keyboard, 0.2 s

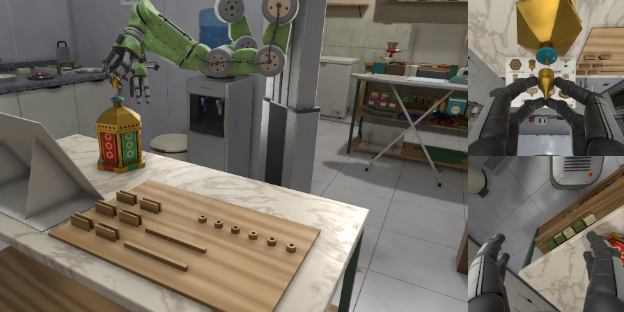R -391 315 1507, 0 100 0, 42 0 -91, 126, tips 18 -74 147, 18 74 147, -18 74 147, -18 -74 147. L -389 187 1186, -33 79 -53, 85 0 -53, 23, tips 19 19 146, 18 -20 146, -18 -7 142, -18 6 142. Base. Camera 1315, 1 35 94, 100 -3 0

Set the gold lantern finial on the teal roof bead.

L> a1 f3 x14
